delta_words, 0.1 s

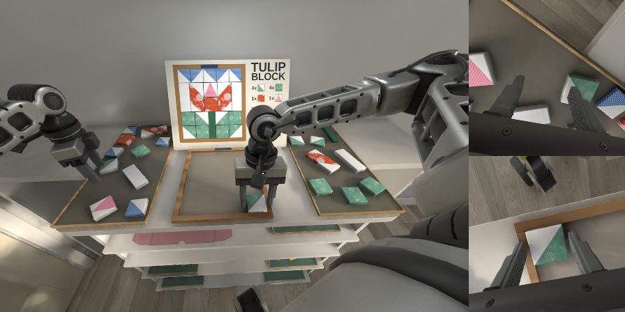R 58 379 240, 1 98 -20, -100 0 -5, 58. L -394 356 326, 0 100 0, -40 0 92, 61. Base. Head -27 43. Camera 409, 0 68 73, 100 0 0

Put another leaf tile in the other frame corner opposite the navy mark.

R up 10 open 5 L left 1 up 3 away 1 cw 3 tipleft 1 B500500500 E501500
